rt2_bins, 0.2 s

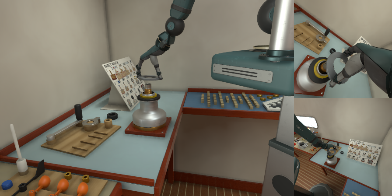R 448 246 235, 3 1 -100, 86 52 3, 96, tips 15 -11 123, 22 100 125, 4 101 126. Base. Camera -328 659 408, 85 -44 -30, -47 -88 -4

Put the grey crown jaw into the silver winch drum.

0 117 136 111 128 129 134 38 128 128 128 128 128 128 128 128 128 128 128 128
